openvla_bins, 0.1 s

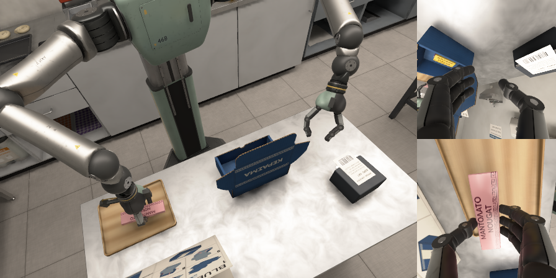R -219 248 834, 10 60 80, -25 -76 60, 36, tips 0 -24 144, 23 29 146, 0 30 146, -23 30 146. L 381 -16 851, -21 92 33, 89 32 -32, 44, tips 0 32 145, 23 -30 147, 0 -30 147, -23 -30 146. Base. Camera 867, -11 -59 -80

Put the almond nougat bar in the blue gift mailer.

130 116 116 128 128 128 44 128 128 128 128 128 128 128 128 128 128 128 128 128 128 128 128 128 128 90 128 128 128 128 128 128 128 128 128 128 128 128 128 128 128
